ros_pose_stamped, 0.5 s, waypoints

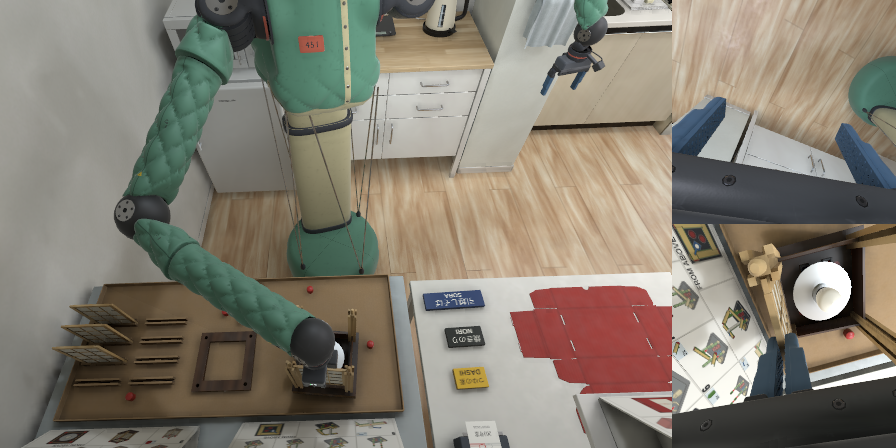R 859 -201 237, 0 0 -100, -95 32 0, 5. L 149 848 316, 0 0 -100, 0 -100 0, 110. Base. Camera 1086 -187 1146, -56 11 -82, 24 97 -3
right_pose: {position: {x: 0.8591, y: -0.2011, z: 0.2373}, orientation: {x: 0.583, y: -0.813, z: -0.001, w: 0.000}}
right_gripper: {position: 0.0048}
left_pose: {position: {x: 0.1493, y: 0.8476, z: 0.3163}, orientation: {x: 1.000, y: 0.000, z: -0.001, w: 0.001}}
left_gripper: {position: 0.1100}
base: {forward: 0.0000, left: 0.0000, turn_left: 0.000}

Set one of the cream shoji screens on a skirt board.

right_pose: {position: {x: 0.8593, y: -0.2019, z: 0.2369}, orientation: {x: 0.583, y: -0.813, z: -0.001, w: 0.001}}
right_gripper: {position: 0.0178}
left_pose: {position: {x: 0.1494, y: 0.8476, z: 0.3163}, orientation: {x: 1.000, y: 0.000, z: -0.001, w: 0.001}}
